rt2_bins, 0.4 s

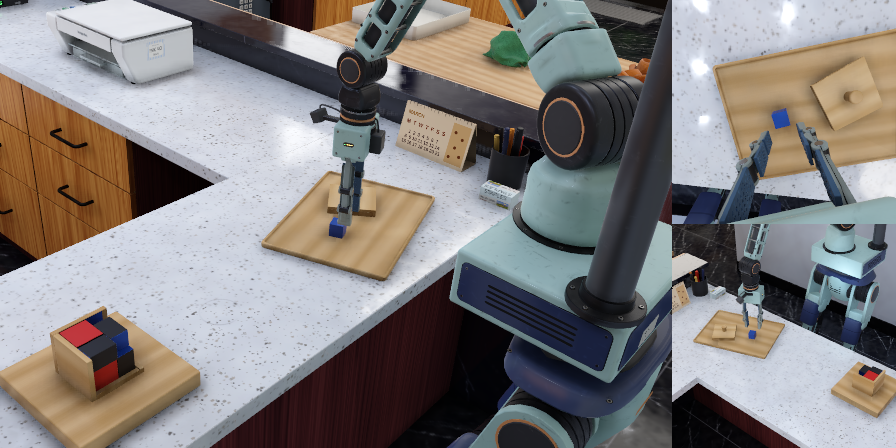R 491 -120 70, 0 0 -100, 40 -92 0, 46. Base. Camera -278 881 793, 53 -67 -52, -75 -65 7

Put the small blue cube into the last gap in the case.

0 128 128 105 128 129 128 176 128 128 128
